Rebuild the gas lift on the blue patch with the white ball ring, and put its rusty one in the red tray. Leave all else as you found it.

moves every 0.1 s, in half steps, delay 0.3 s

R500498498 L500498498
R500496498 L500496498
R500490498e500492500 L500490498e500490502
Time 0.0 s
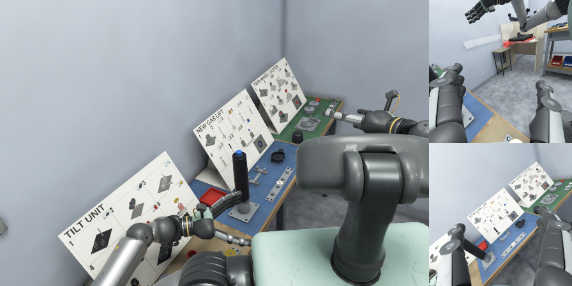C533 R589617445453518587584541536126t500425645i523574647m500574647r477574647e677647359 L503670401599507512510523403126t500576645i523426647m500426647r477426647e405665317

R502480498e500482498 L500480498e500480502
R502470496e500472498 L500472498e500470502
R500464496e500466500 L502464498e500464502
R500454498e498458502 L502454498e498456502
R500448498e499454506 L500448498e498456502
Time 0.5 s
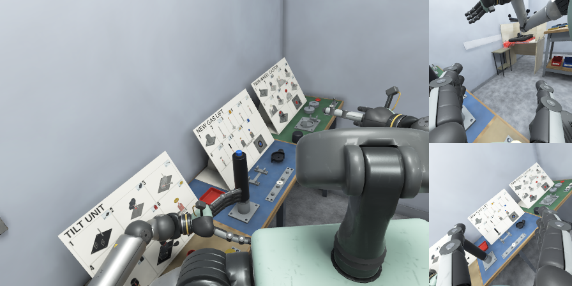C533 R589614445453518587584541536126t500425645i523574647m500574647r477574647e677645359 L503667401599507512510523403126t500576645i523426647m500426647r477426647e405663317

R502446498e497452508 L500448498e500458502
R502450498e498456504 L500450498e500458502
R500454498e500458500 L500454498e500456502
R500454498e500456500 L500454496e500454502
R500454498e500456500 L502454496e498454502
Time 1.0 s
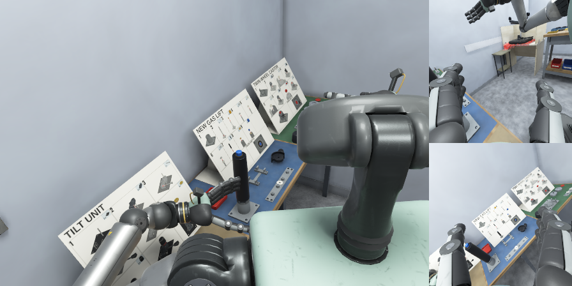C533 R589601445453519587584542536126t500425645i523574647m500574647r477574647e677633360 L503654401599507512510523403126t500576645i523426647m500426647r477426647e405652317

R502456496e500460500 L502458498e498456502
R502458496e498462502 L500458498e500460502
R500458498e500462500 L500458498e500460502
R500456498e500458500 L500456498e500458502
R502456498e500458500 L500456498e500456502
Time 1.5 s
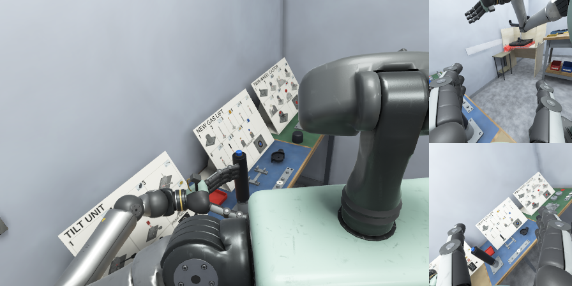C533 R589589445453519587584541536126t500425645i523574647m500574647r477574647e677621360 L503643401599507512510523403126t500576645i523426647m500426647r477426647e405640317

R502454498e498458502 L500454498e498456502
R500458498e498460502 L502458498e498458502
R500460496e500462500 L502460498e500460502
R500460496e500462498 L500460496e500458502
R502456498e500460500 L500456496e500458500
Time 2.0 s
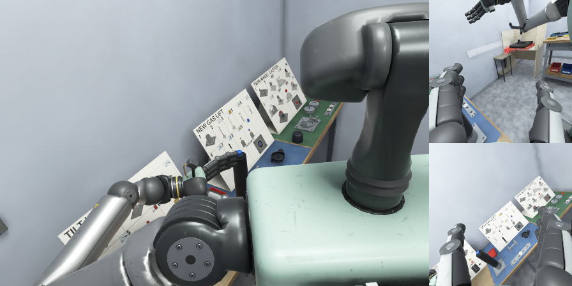C533 R589578445453518587584541536126t500425645i523574647m500574647r477574647e677610360 L503631401599507512510523403126t500576645i523426647m500426647r477426647e405628317

R502456498e498460502 L500456498e500458502
R500456498e498460502 L500458498e500458502
R500454498e500456500 L500456498e498454502
R500456496e500458500 L502456498e498456502
R502458496e500460500 L502458496e500458502
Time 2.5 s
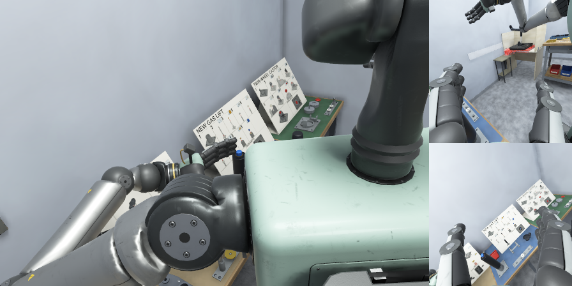C533 R589567445453519587584542536126t500425645i523574647m500574647r477574647e677598360 L503620401599507512510523403126t500576645i523426647m500426647r477426647e405617317

R502458496e500462500 L500460496e500458502
R500466498e500466496 L500466498e500458502
R500474498e501472494 L500474498e500464502
R500484498e502482496 L500482498e500478502
R502492496e500494500 Le498492502
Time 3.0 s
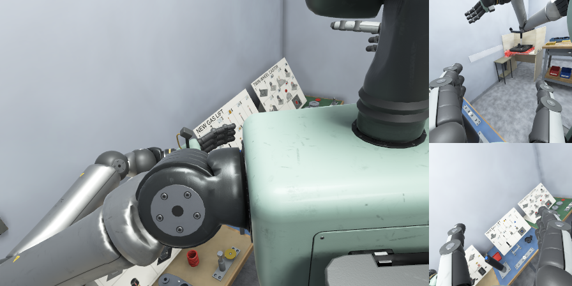C533 R589555445453518587583542536126t500425645i523574647m500574647r477574647e677587360 L503609401599507512510523403126t500576645i523426647m500426647r477426647e405605317

hold
R500496498
hold
hold
hold
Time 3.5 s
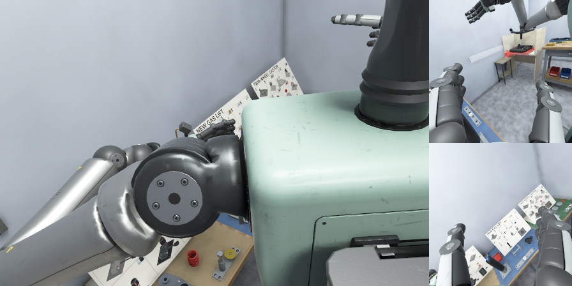C533 R589553445453519587584541536126t500425645i523574647m500574647r477574647e678583359 L503606401599507512510523403126t500576645i523426647m500426647r477426647e405600317

B500498505
B501495514
B502491524
B503487534
B504484543
B505481551
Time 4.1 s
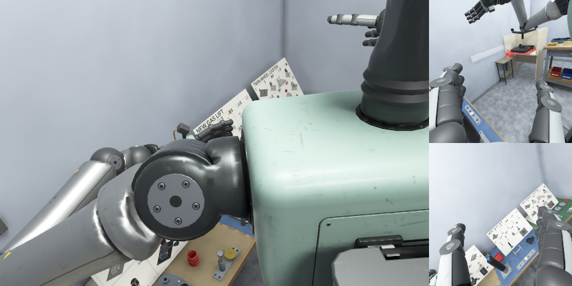C533 R586553446451518585583541538126t500425645i523574647m500574647r477574647e677583362 L502606400599507515513523404126t500576645i523426647m500426647r477426647e406600314

B505478558
B506475565
B507474570
B508472576
L502498500 B508471579
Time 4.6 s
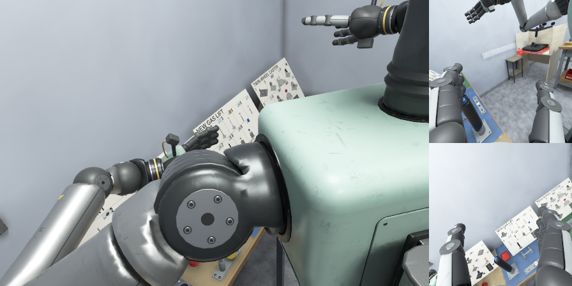C533 R569553455436519575574541553126t500425645i523574647m500574647r477574647e675583386 L495606393594507533530523408126t500576645i523426647m500426647r477426647e415600293

B508471580
B508470581
B508471579
B508471578
B507472575
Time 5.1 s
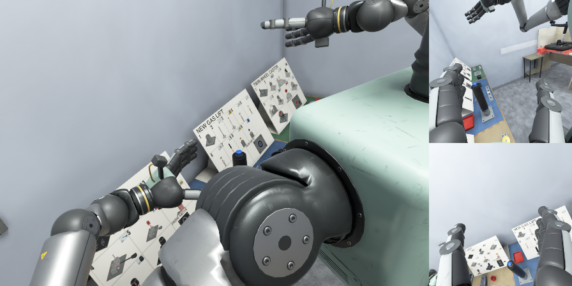C533 R540553461417519553555542572126t500425645i523574647m500574647r477574647e661583425 L486606381581507559556523420126t500576645i523426647m500426647r477426647e438600263

B507474571
B506477565
B506479558
B505481551
B504484543
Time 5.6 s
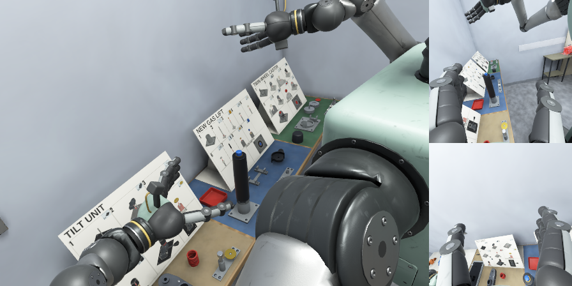C533 R511553459406518528533542585126t500425645i523574647m500574647r477574647e636583459 L482606367561507579576523439126t500576645i523426647m500426647r477426647e470600239

B502487535
B502491525
B501495514
hold
hold
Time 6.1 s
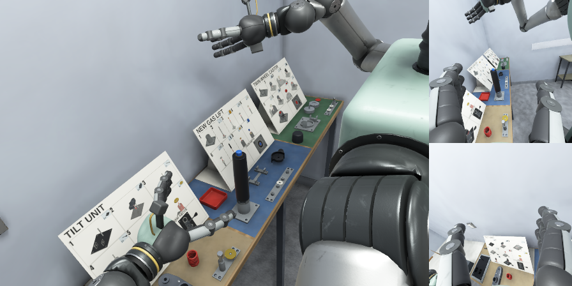C533 R494553454402519512518542589126t500425645i523574647m500574647r477574647e616583476 L481606358547507588585523453126t500576645i523426647m500426647r477426647e492600230

hold
hold
hold
hold
Ri500503499r500503499
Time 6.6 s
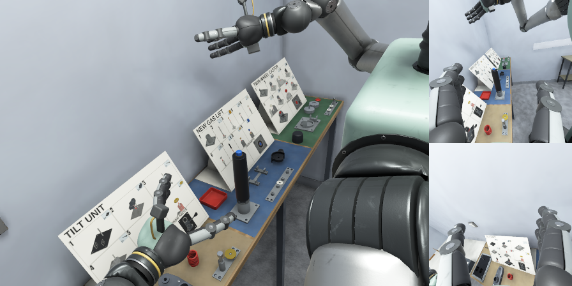C533 R493553453402519510517541589126t500425645i523574647m500574647r477574647e613583478 L481606357546507589586523454126t500576645i523426647m500426647r477426647e495600229

Ri500512495r500512495
Ri500518491r500518491
Ri500518490r500518490
Ri500518487r500518487
hold
hold
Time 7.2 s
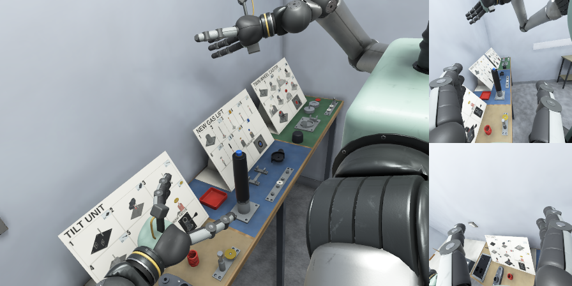C533 R493553453402519510517541589126t500425645i523585642m500574647r477585642e613583478 L481606357546507589586523454126t500576645i523426647m500426647r477426647e495600229

hold
R504504500488502499500t500501500 L504504502502498500500t500499500i500501500m500501500r500501500
R506512499474502497500t500504500m500496500 L505510508502496498500t500496500i500504500m500504500r500504500
R510526501453504493500t500507500m500493500 L508520515504492498500t500492500i500508500m500508500r500508500
R513536505435508489500t500510500m500490500 L510526521506490497500t500490500i500509500m500509500r500509500
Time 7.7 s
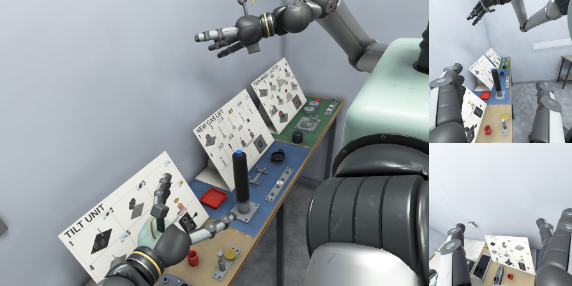C533 R493553453402519510517541589126t500424645i523602630m500574647r477602630e613583478 L481606357546507589586523454126t500576645i523426647m500426647r477426647e495600229

R515544505420514486500t500511500m500490500 L515534525508488495500t500490500i500510500m500510500r500510500
R517546504412518483500t500509500m500490500 L515538527507486493500t500491500i500510500m500510500r500510500
R519548506410520481500t500507499m500490499 L515540527505486493500t500493500i500511500m500511500r500511500
R519548506412524481500t500506499m500489499 L515538527506486495500t500494500i500511500m500511500r500511500
R519550504411528479500t500506500m500489500 L517538526506486495500t500494500i500504500m500504500r500504500
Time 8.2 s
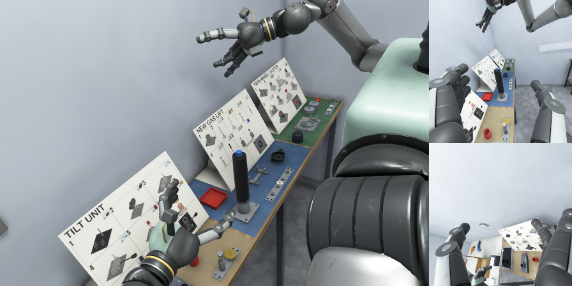C533 R495561453404529505527577558110t500435645i523602630m500563647r477602630e616583477 L483612362539502592589523461110t500565645i523437647m500437647r477437647e499607230

R519548504413530477500t500507500m500489498 L517538526503486494500t500493500i500504500m500504500r500504500
R519548506415532476500t500508500m500489493 L517538526501488494500t500497500i500502500m500502500r500502500
R519548506417534476500t500509500m500489489e516498496 L515536527502490496500t500485501i500511500m500511500r500511500
R521548504417538474500t500509498m500490487e522490498 L517538528502490496500t500501499i500501500m500501500r500501500
R521546504419540472500t500509495m500490491e516494498 L519538528501488494500t500499499
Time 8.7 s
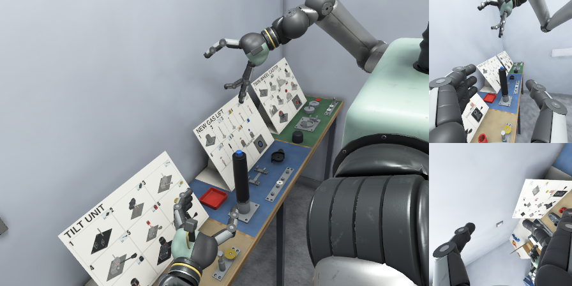C533 R499575455411546495545585475084t500444645i523602630m500546646r477602630e620584476 L486623369527495596595519475089t500556646i523449647m500449647r477449647e508618234

R522546504419542472500t500509492m500490495 L519536526501488494500t500502499
R521544506421544470500t500509489m500491498e518490498 L521536526499490494500
R523546506423546470500t500509488e518486498 L521538526499492494500
R523544506424548467500t500509491m500497500e512500497 L519536526500492496500
R522546504426550467500t500508495e502506498 L521534526498492496500
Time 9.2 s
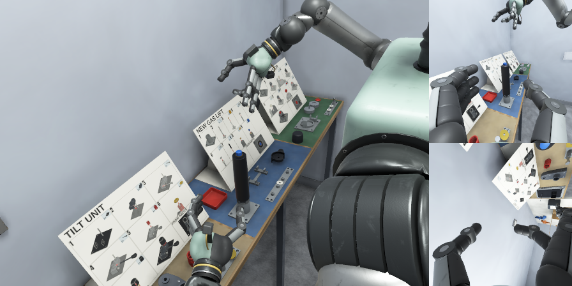C533 R505588456420558486536528411053t500458641i523602630m500528631r477602630e625584475 L491633377516493598598514485082t500551645i523452647m500452647r477452647e517627240

R522544504428552465500t500507499 L521534526497492494500
R522544504430552465500t500506500e510492499 L523536526497494494500
R522542504430554465500e512486499 L523534526498494496500
R525540506432554463500 L523534526496494496500
R525542506434556460500 L525534526495494494500
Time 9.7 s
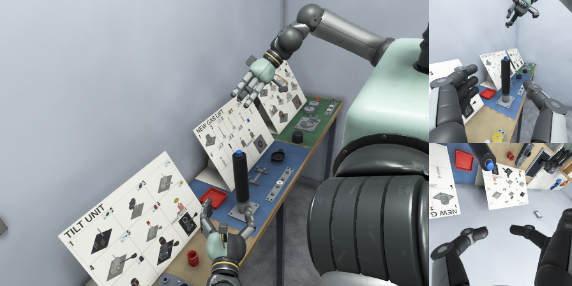C533 R511601458429566476489457411034t500471628i523602630m500523631r477602630e628583474 L496643385509493599599509492082t500551645i523451647m500451647r477451647e524634246

R524542504436556460500 L525532526495496494500
R524542504436556460500 L523532526496496496500
R524540504437558458500e510496497 L525532526496498496500
R524540504439558458500e510490499 L527530525496498496500
R524540504439558456500 L527530525496498496500
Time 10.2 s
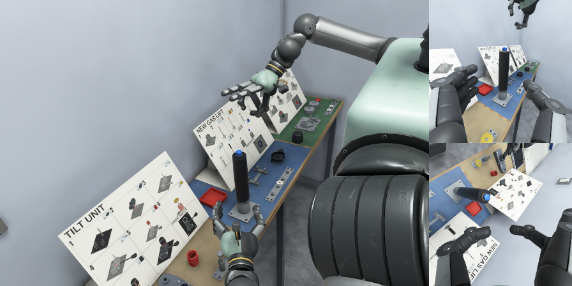C533 R517613460438571466435430471030t500475628i523602630m500523631r477602630e631583473 L502653393503497600600504497082t500551645i523451647m500451647r477451647e531639253

R526540503441558456500 L527530525496498496500
R522534504448554459500 L524528522494498499500
R520530502454548462500 L522526518494500499500
R516522498465534471500 L515516513
R510514499478522482500 L511510507
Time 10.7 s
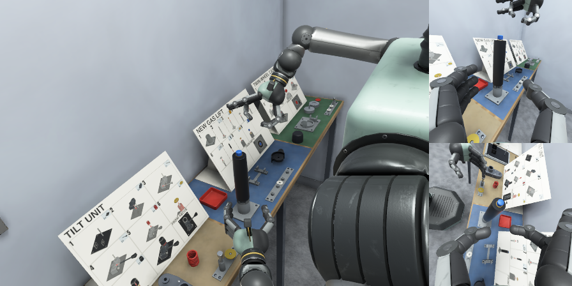C533 R524625461445571457419465547030t500475628i523602630m500523631r477602630e634583472 L509661400501500600600501499082t500551645i523451647m500451647r477451647e536642260

R504504498491510491500
L502500500
hold
L500498498
hold
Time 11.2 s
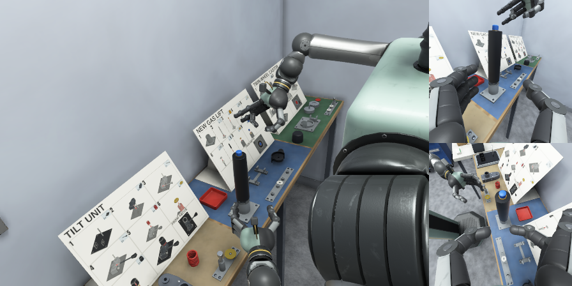C533 R528630462448570452432500574030t500475628i523602630m500523631r477602630e635585472 L513666404501503600600500499082t500551645i523451647m500451647r477451647e538644263

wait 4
R501496494 L499498494
hold
L502498496
hold
hold
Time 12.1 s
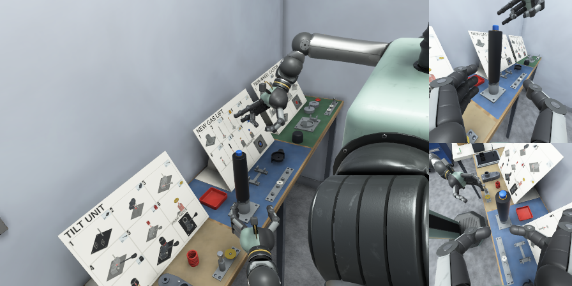C533 R528630462448571452432500573030t500475628i523602630m500523631r477602630e634585472 L513666404501503600600500499082t500551645i523451647m500451647r477451647e538644263

R495498492496500502500 L497496508
R487500487495500507500 L492492523500502500500
R472502481489498511500 L485488546502506500500
R461504472484498518500 L478484565504508498500
R448508465478498522500 L474480583504508500500
R444508461476496525500 L475478593504508500500t500497500i500501500m500501500r500501500
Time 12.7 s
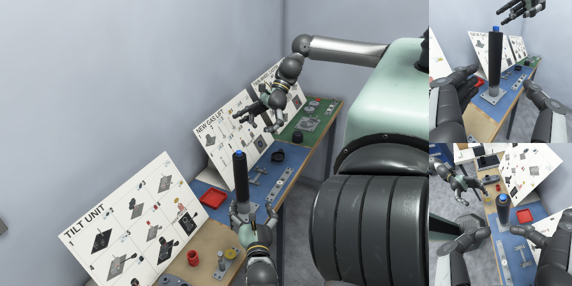C533 R526630460446567450432500573030t500475628i523602630m500523631r477602630e634586472 L512665407502503600600500498082t500551645i523451647m500451647r477451647e537645265

R450508463478496522500 L485482594502506500500t500493500i500504500m500504500r500504500
R460512466482498518500 L497490587t500494500
R470514467487498515500 L503494570i500504500m500504500r500504500
R477514468491500511500 L505496554i500505500m500505500r500505500
R481514472493500507500 L504498538
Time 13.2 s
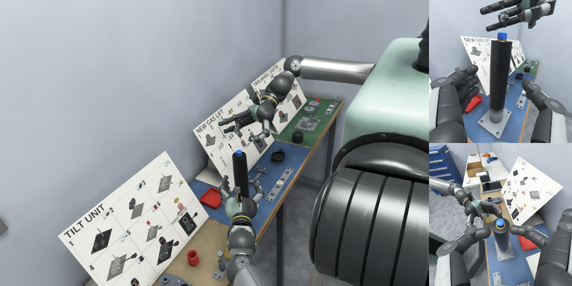C533 R511632451437545437429501571030t500475628i523602630m500523631r477602630e628598469 L506661432509500600600500491076t500547645i523453647m500453647r477453647e527650287

R486512477494500505500 L503498526t500498500
R493506487 L501498512t500500499i500501500m500501500r500501500
L500498502t500491499i500505499m500505499r500505499
R502498496500500502500 Lt500499500i500501500m500501500r500501500
hold
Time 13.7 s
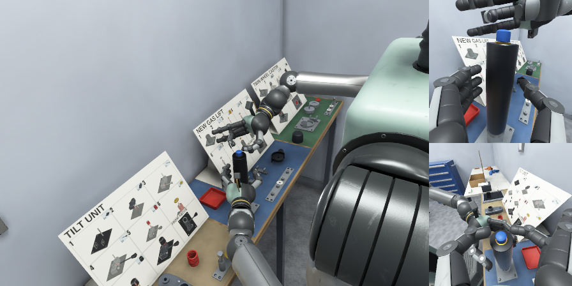C533 R506636445434535433429500570030t500475628i523602630m500523631r477602630e624607466 L507661444509500600600500491068t500545645i523459647m500459647r477459647e526650300

Lt500502500i500498500m500498500r500498500
hold
R500498498
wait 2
L497498494
L495498490t500498500i500502500m500502500r500502500
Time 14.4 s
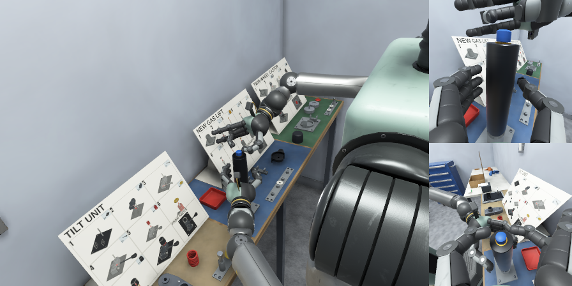C533 R506636445434534433429500570030t500475628i523602630m500523631r477602630e625607466 L507661444508500600600500492066t500543645i523459646m500459646r477459646e525650301

Lt500495500i500505500m500505500r500505500
hold
Lt500495500i500505500m500505500r500505500
Lt500495500i500505500m500505500r500505500
Lt500495500i500505500m500505500r500505500
Lt500495500i500505500m500505500r500505500
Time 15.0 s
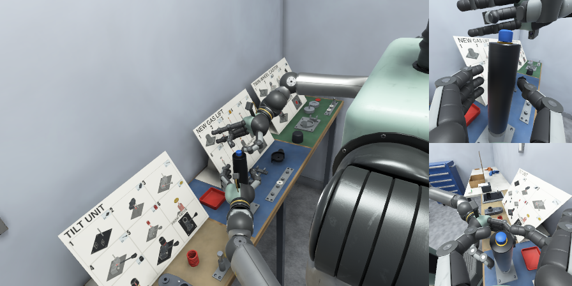C533 R506636445434534433429500570030t500475628i523602630m500523631r477602630e625607466 L507661443508500600600500492059t500540645i523463646m500463646r477463646e525650300

Lt500495500i500505500m500505500r500505500
Lt500495500i500505500m500505500r500505500
Lt500501500i500505500m500500501r500501500
Lt500484496i500507498m500507498r500507498
Lt500467488i500515496m500516496r500516496
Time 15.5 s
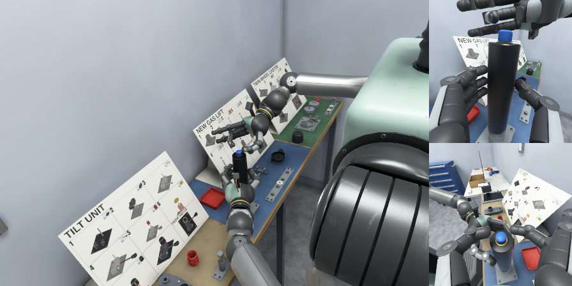C533 R506636445434534433429500570030t500475628i523602630m500523631r477602630e625607466 L507661443508500600600500492047t500534645i523470647m500470647r477470647e525650300

Lt500456479i500522493m500523493r500523493
Lt500458480m500523493
Li500524492m500525492r500524492
Lt500459480
hold
hold
